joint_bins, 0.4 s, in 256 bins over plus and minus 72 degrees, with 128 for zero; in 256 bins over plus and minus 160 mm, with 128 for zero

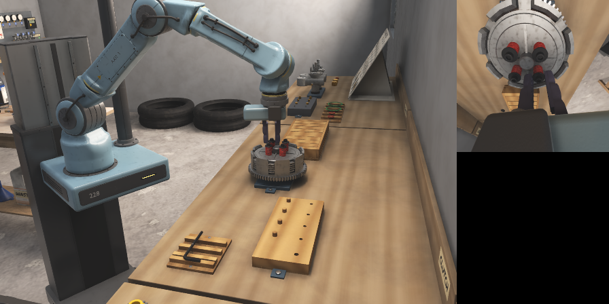R joints -27 42 6 77 -24 71 59, 579 303 105, 0 0 -100, -71 -70 0, 17. Torso joints 482. Base. Camera 1305 -438 460, -73 59 -35, 64 77 -5

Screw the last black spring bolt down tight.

119 128 111 128 141 128 183 0 128 128 128 128
